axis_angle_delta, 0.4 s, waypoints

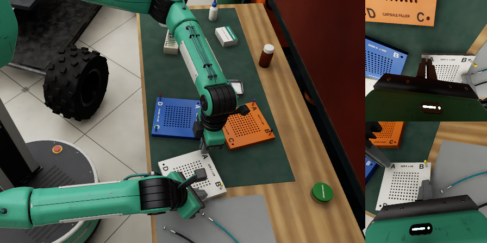R 741 191 893, 22 64 -74, 94 -34 0, 0. L 662 311 900, -5 -7 -100, 76 -65 1, 5. Camera 926 -186 1756, -35 50 -80, 79 62 4

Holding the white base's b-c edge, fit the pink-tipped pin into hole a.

right position: 0.0 0.0 -0.5; rotation: -0.73 0.68 0.02 0.5
left position: 0.1 0.0 -0.1; rotation: -0.66 0.75 -0.06 0.1; gripper: 3.4
